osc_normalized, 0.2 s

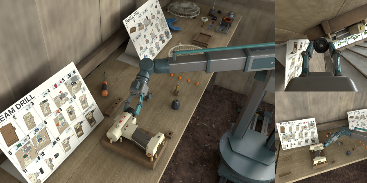R 628 -633 77, 90 14 -41, 1 94 34, 47. Base. Camera 1345 -275 920, -67 -31 -67, -46 89 5

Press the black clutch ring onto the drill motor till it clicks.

[0.008, 0.002, 0.000, 0.000, 0.000, 0.000, 0.23, 0.000, 0.000, 0.000]
